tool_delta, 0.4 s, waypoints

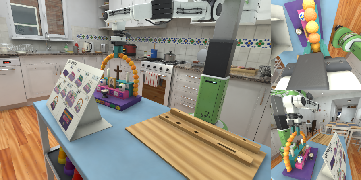R -108 88 993, 0 100 0, 54 0 84, 30. Base. Camera 375, 2 30 95, 100 -6 0

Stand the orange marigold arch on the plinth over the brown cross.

R500500500500500499515 B500500500
